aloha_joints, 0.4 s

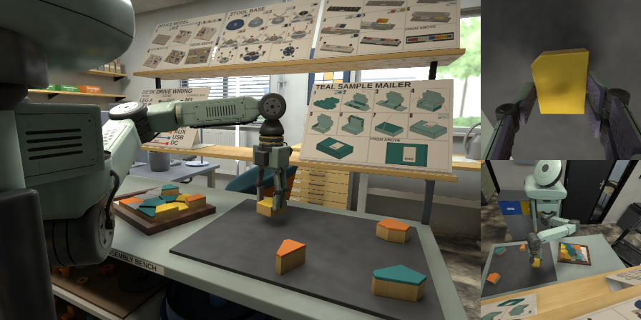R joints -38 111 79 104 68 95 -51, 672 -143 74, 1 0 -100, -30 -95 0, 52. Torso joints 582. Base. Camera 11 -396 310, 87 45 -18, 46 -89 1
[-0.661, 1.931, 1.376, 1.810, 1.180, 1.662, -0.897, 0.43, 0.582, 0.000, 0.000, 0.000]

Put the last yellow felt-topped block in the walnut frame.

[-0.870, 1.907, 1.230, 1.862, 1.146, 1.782, -0.516, 0.36, 0.582, 0.000, 0.000, 0.000]
